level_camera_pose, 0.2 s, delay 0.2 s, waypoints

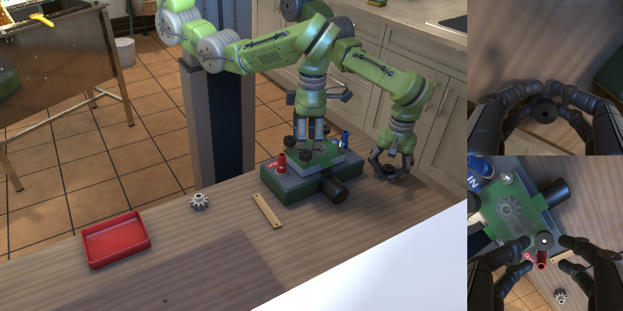R 157 517 713, 0 100 0, -3 0 -100, 34, tips 18 -25 147, 18 25 146, -18 25 146, -18 -25 147. L 404 671 765, 0 100 -1, -87 0 50, 8, tips 18 13 144, 18 -10 143, -18 -21 146, -18 23 146. Base. Camera 1548, -2 61 79, 100 3 0
R539629428500600500497500400034t500500500i500500500m500500500r500500500 L601668441500600499413500550008t500500500i500500500m500500500r500500500 B500500500

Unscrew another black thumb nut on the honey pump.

R540636428499600500506500400035t500501500r500501499 L601668441500600499413500550007i500501499m500512496r500487496 B500499500
